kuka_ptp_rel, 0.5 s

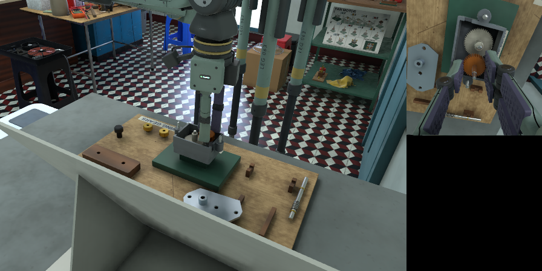R joints 13 105 -81 107 -73 94 156, 569 317 107, 0 0 -100, -87 -49 0, 28. Torso joints 618. Camera 967 666 437, -62 -56 -55, -69 72 5

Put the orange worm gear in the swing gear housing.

PTP_REL {A1 0.01, A2 0.13, A3 -0.20, A4 0.42, A5 -0.41, A6 -0.22, A7 0.31}
GRIP(43.4)
